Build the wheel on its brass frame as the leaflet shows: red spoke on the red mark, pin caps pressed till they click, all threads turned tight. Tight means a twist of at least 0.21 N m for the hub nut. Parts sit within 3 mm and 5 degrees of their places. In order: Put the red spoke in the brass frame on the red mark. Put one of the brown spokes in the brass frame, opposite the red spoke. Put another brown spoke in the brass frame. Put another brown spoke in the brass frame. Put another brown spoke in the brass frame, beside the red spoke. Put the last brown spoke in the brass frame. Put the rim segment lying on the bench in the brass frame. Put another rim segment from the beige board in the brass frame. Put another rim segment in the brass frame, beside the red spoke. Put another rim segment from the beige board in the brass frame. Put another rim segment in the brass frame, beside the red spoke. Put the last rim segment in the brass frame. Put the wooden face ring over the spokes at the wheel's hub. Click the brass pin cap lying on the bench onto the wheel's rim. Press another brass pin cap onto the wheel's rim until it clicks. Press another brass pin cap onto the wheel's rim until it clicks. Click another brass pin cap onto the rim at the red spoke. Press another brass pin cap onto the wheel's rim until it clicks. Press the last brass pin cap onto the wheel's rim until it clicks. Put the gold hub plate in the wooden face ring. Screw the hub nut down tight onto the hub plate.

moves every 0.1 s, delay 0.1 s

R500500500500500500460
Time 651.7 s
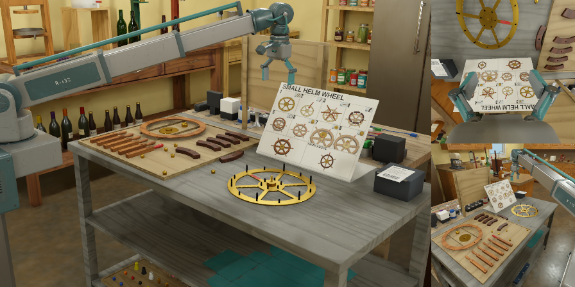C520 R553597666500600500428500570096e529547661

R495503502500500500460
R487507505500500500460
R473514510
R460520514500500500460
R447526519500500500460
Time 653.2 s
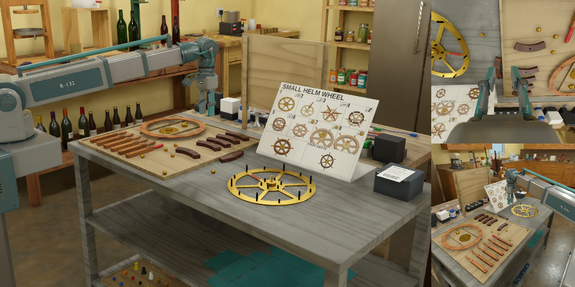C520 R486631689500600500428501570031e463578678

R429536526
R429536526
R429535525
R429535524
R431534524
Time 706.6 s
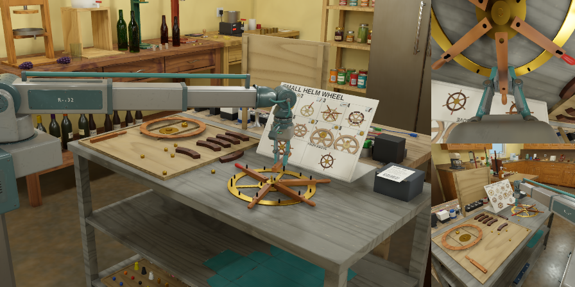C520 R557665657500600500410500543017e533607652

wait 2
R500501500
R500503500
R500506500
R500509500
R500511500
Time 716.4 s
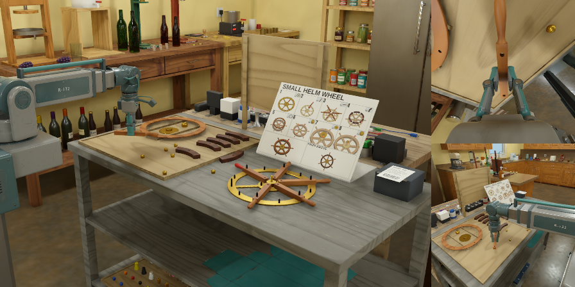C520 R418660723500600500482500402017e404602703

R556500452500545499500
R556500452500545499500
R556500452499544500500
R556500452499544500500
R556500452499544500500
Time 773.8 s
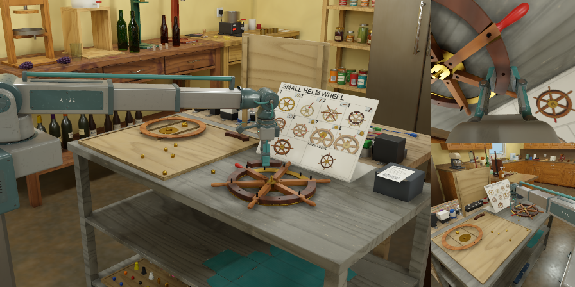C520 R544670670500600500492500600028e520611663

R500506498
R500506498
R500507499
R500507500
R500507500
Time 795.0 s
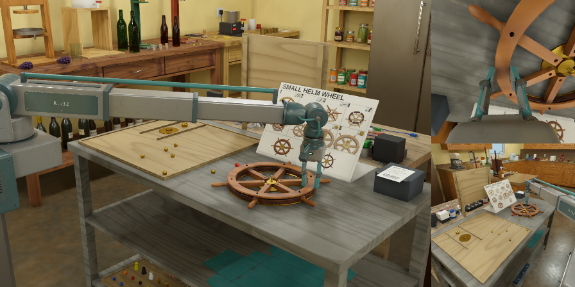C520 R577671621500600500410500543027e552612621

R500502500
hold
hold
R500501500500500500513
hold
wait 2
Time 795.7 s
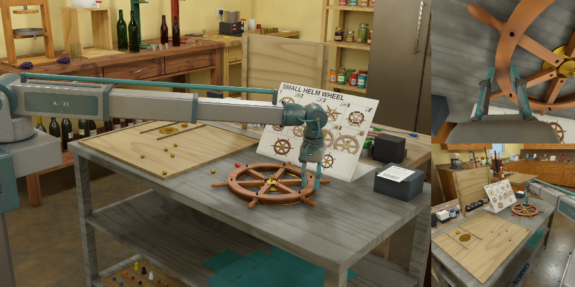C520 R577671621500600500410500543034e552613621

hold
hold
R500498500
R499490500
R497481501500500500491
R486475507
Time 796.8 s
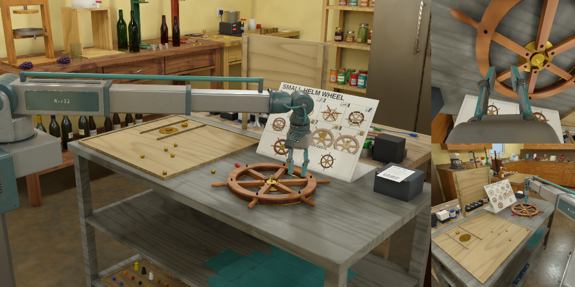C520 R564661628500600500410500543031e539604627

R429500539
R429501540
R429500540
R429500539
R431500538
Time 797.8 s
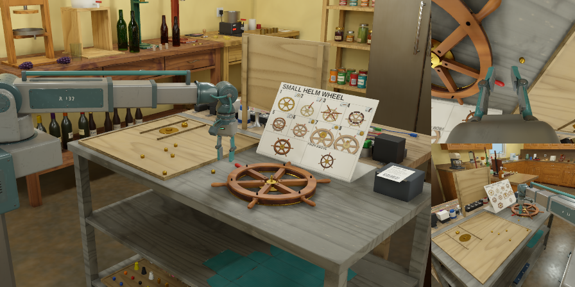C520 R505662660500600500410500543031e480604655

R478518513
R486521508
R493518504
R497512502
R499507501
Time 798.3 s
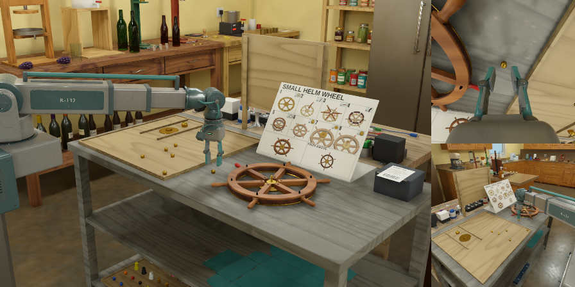C520 R498669664500600500410500543031e474610657

hold
hold
hold
R500506500
R500511499
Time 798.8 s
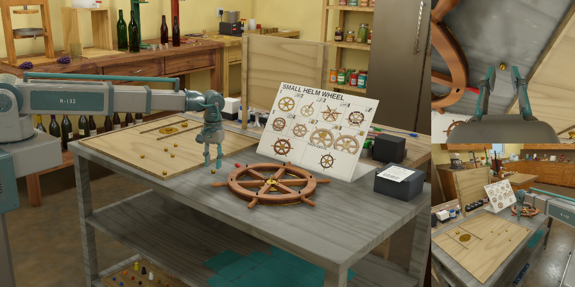C520 R498671665500600500410500543031e474611657

R500514499
R500513499
R500510500
R500507500
hold
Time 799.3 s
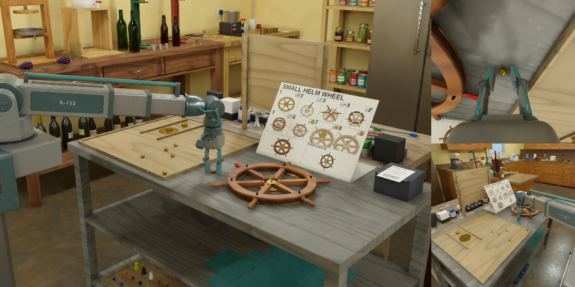C520 R498676664500600500410500543031e474616657

hold
R500500500500500500476
hold
hold
hold
hold
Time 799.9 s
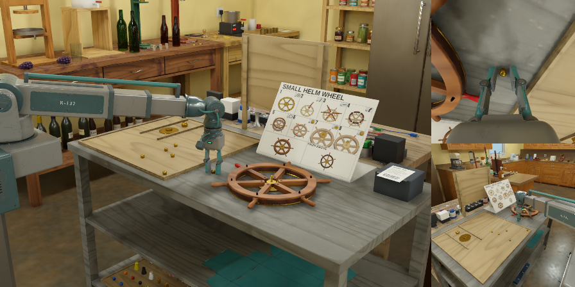C520 R498676664500600500410500543016e474616657

hold
hold
hold
R500490500
R501480499
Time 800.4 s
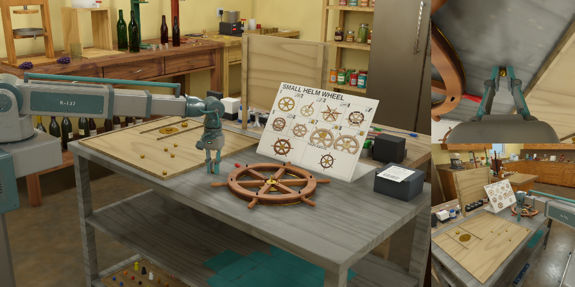C520 R498676664500600500410500543013e474615657

R504470496
R510466491
R523467481
R537473469
R550482458
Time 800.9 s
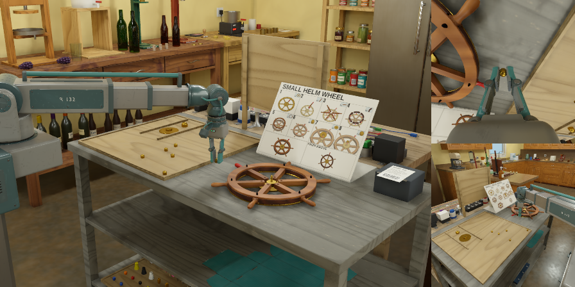C520 R504662659500600500410500543013e480604652

R557491452
R561496449
R562499447
R562500447
R562500447
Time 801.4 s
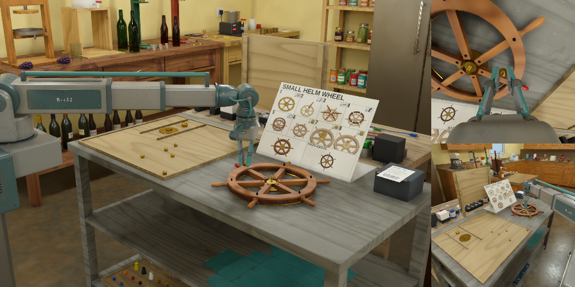C520 R528660640500600501410499543013e500602638

R561500447499499499500
R560500448
R554501454
R547502461
R538503468500500500500
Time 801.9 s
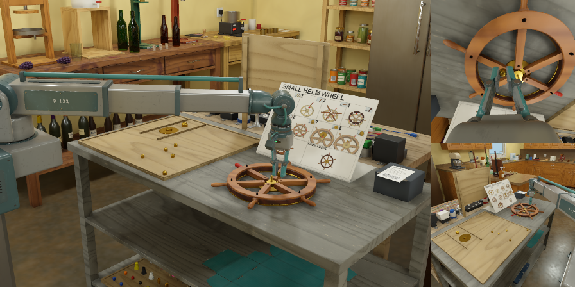C520 R555660617500600500409500542013e530602617

R531505473
R524509478
R519513484
R512513490
R506510495
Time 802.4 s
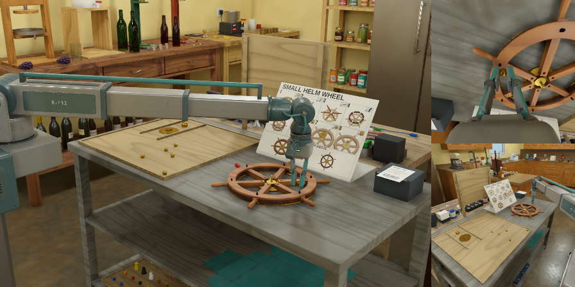C520 R566664608500600500409500542013e541606609

hold
R500503500
hold
hold
hold
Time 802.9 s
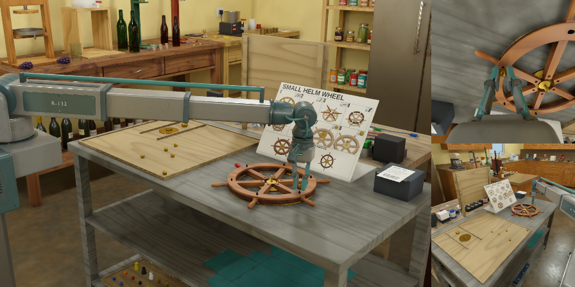C520 R566666608500600500409500542013e541608609

R500501500
R500503500
R500506500
R500508500
R500509500
R500509500
R500508500
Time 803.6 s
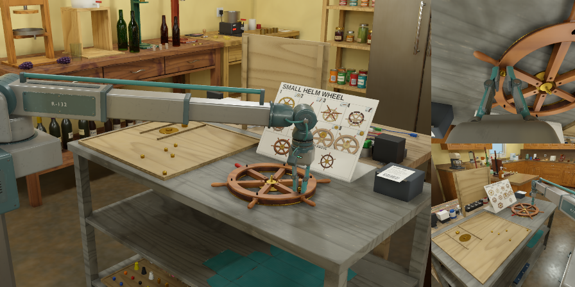C520 R566668608500600500409500542013e541610609

R500507500
R500507500
hold
R500504500
R500501500
R500499500
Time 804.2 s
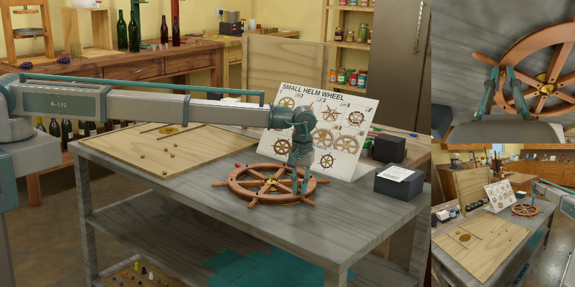C520 R566669608500600500409500542013e541611609

R500497500
hold
hold
R500500500
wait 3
R500500500500500500513
hold
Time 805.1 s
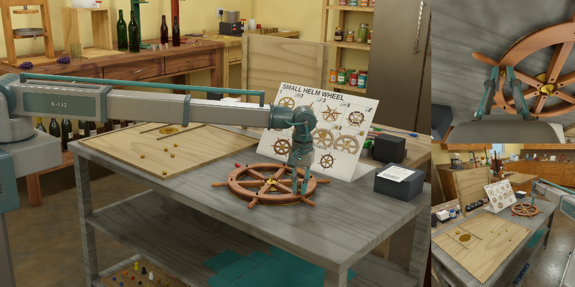C520 R566669608500600500409500542014e541611609

hold
hold
R499499500
R498492501
R494484502
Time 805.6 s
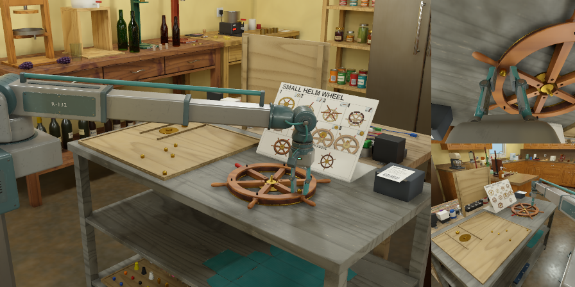C520 R566669608500600500409500542027e541610609

R482479508500501500500
R467480515500503500500
R451485522500504500500
R439491528500505500500
R431496531500506500500
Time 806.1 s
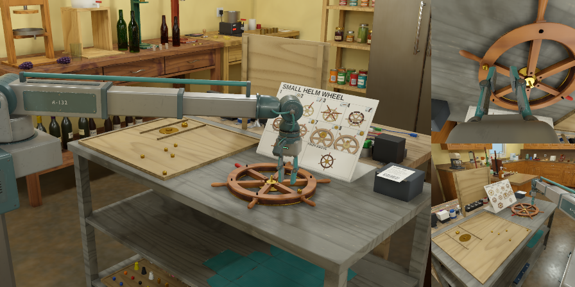C520 R554662613500600500411500545027e531604612

R429498533500507500500
R428499532500507500500
R428500533500506501500
R428501532500506501500
R428500533500506501500
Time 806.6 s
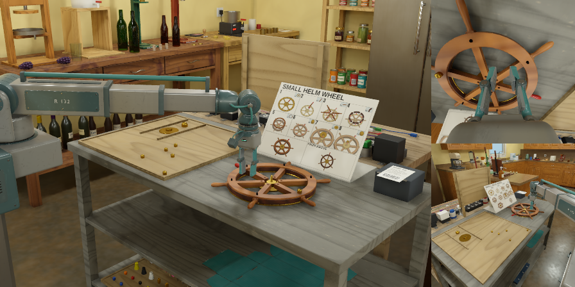C520 R520661628500600500416500554027e495603627

R428500532500507500500
R428500533500506500500
R428500532501506500500
R429500532501506500500
R430500532501506501500
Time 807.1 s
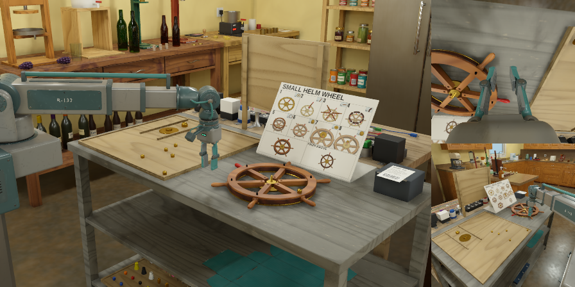C520 R489661642501600500422501562027e463603638

R432500531500506501500
R439501527500506501500
R449502523500505500500
R458505519501504500500
R465507516501503501500
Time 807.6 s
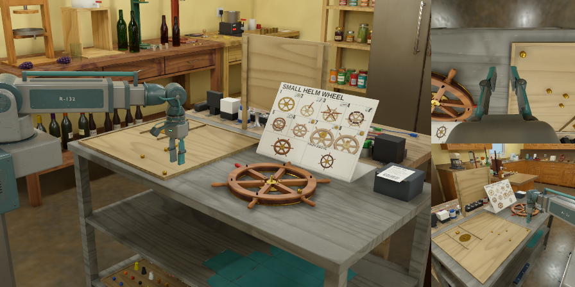C520 R463662653501600500427501568027e439603646

R472512512
R479515509500502501500
R488515506500501500500
R494512503
R498507501
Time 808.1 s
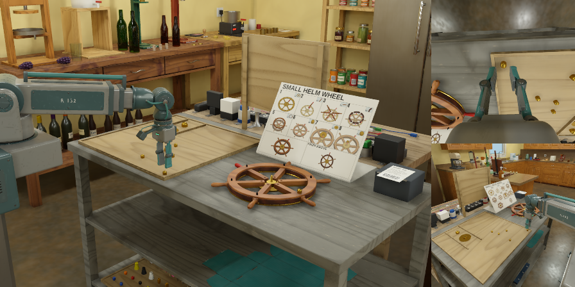C520 R455667657500600500429500570027e431608649

R500504500
hold
hold
hold
R500504500
R501508499
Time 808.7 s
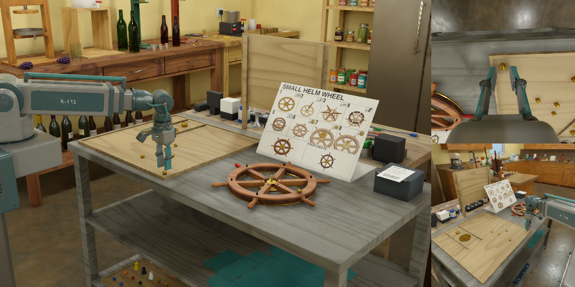C520 R455668657500600500429500570027e431608649

R501510499
R501510499
R500507500
R500505500
hold
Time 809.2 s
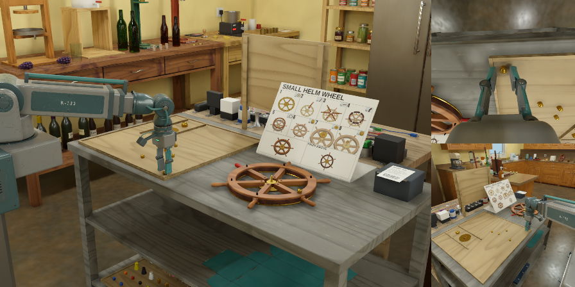C520 R455672656500600500429500570027e432611648

hold
hold
R500500500500500500484
hold
hold
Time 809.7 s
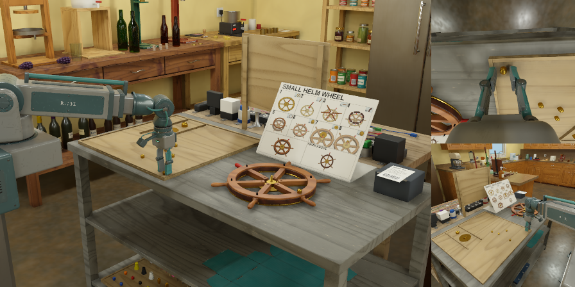C520 R455672656500600500429500570019e432612648

hold
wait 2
R499500501
R498500503
R496500504
R495500505
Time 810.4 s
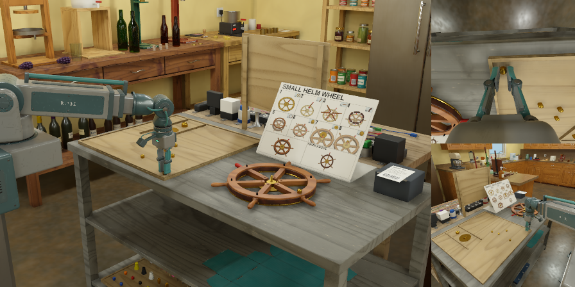C520 R455672657500600500428500570014e431612649

R495500505
R496500504
hold
hold
R500500500500500500510
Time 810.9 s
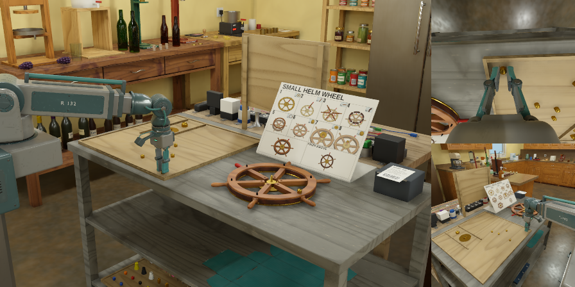C520 R453672659500600500429500570014e430612650

R500500500500500500507
hold
hold
R500501500
R500503500
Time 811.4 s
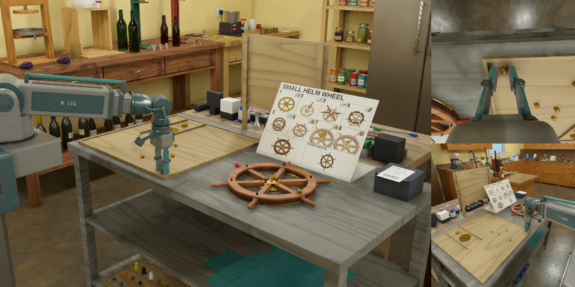C520 R453672659500600500429500570021e430612650

R500504500
R500504500
R500503500
hold
hold
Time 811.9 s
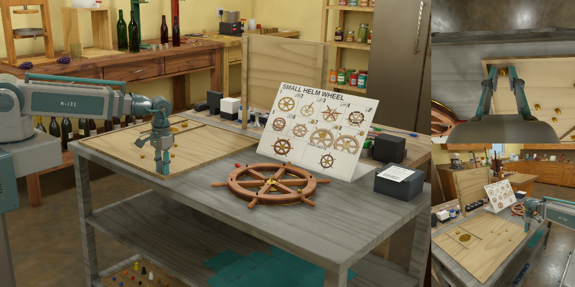C520 R453674659500600500429500570021e430613650

R500500500500500500486
hold
hold
hold
hold
hold
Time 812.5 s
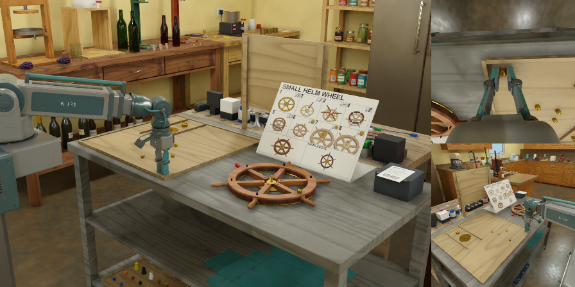C520 R453674659500600500429500570014e430613650

hold
hold
R500490500
R501480499
R507470495
R517468489
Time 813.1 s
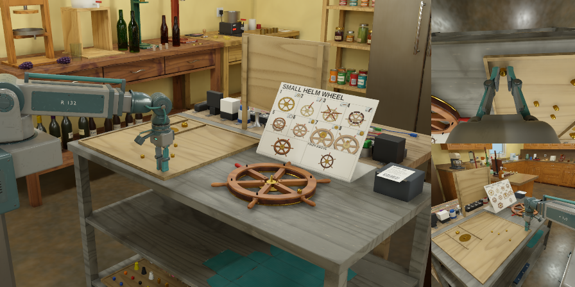C520 R453670658500600500429500570014e430611650

R533472478
R548480467
R561489458
R567495454
R569498452
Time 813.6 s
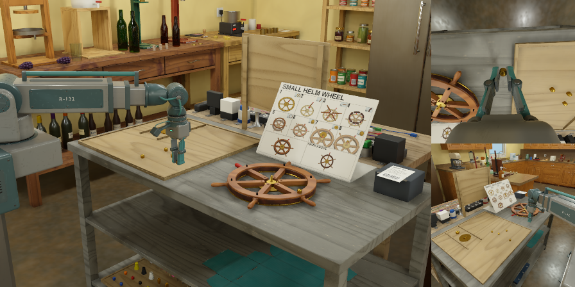C520 R474660645500600501429499570014e450602639

R569499452
R569500452499499500500
R570500452
R570500452
R568500453
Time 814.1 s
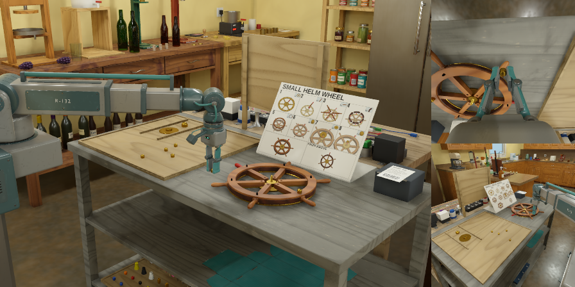C520 R504660624499600500428499569014e480602623

R561500457500500499500
R553501463
R544503470
R536506475
R528510480
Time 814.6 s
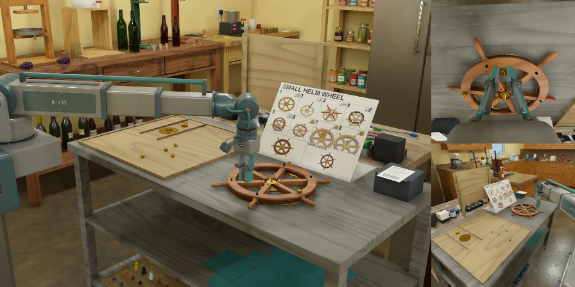C520 R525661610500600500428499569014e499602612

R521513485
R513512491
R507510496
R502506499
R500504500
